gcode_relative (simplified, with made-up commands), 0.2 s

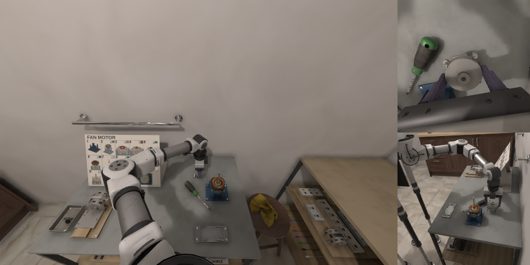R 752 -144 56, 0 0 -100, 97 -24 0, 74. Base. Camera 255 -20 707, 79 -19 -58, -23 -97 0

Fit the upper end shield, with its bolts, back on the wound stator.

G91 G1 X-2.0 Y-2.6 Z28.7 A0.0 B0.0 C0.0 S63.7
